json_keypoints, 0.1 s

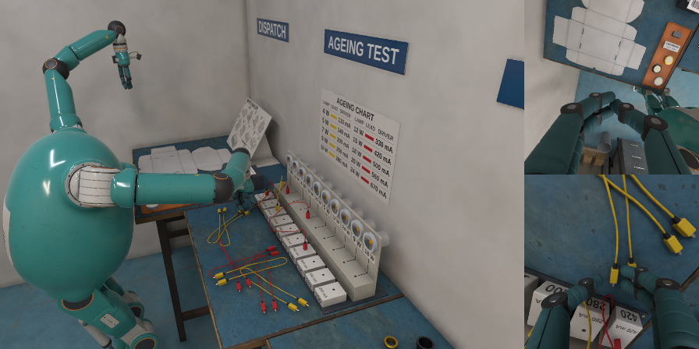R 567 -91 34, 5 1 -100, -25 97 0, 23, tips 0 -21 145, 12 20 146, -12 20 147. L 330 511 467, 0 0 -100, 0 -100 0, 0, tips 0 6 145, 12 -3 146, -12 -3 146. Base. Camera -40 -1202 824, 47 76 -45, 84 -54 -3
{"right": {"points": [561.0, -92.3, 154.1, 572.6, -111.7, 34.3, 561.6, -69.6, 34.3], "thumb": [0.0, -20.7, 145.4], "index": [11.5, 19.9, 146.4], "middle": [-11.5, 19.9, 146.5]}, "left": {"points": [329.8, 511.3, 586.7, 330.0, 501.3, 466.7, 330.0, 521.3, 466.7], "thumb": [0.0, 5.8, 144.8], "index": [11.5, -3.0, 146.4], "middle": [-11.5, -3.0, 146.4]}, "base": [0.0, 0.0, 0.000]}

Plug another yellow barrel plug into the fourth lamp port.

{"right": {"points": [560.2, -91.7, 146.1, 571.9, -111.2, 26.2, 560.8, -68.7, 26.3], "index": [11.5, 20.4, 146.7], "middle": [-11.5, 20.6, 146.6]}, "left": {"points": [330.0, 511.1, 586.7, 330.1, 500.8, 466.7, 330.1, 521.3, 466.7], "thumb": [0.0, 3.8, 143.9], "index": [11.5, -1.6, 145.9], "middle": [-11.5, -1.6, 145.9]}, "base": [0.0, -0.1, 0.000]}
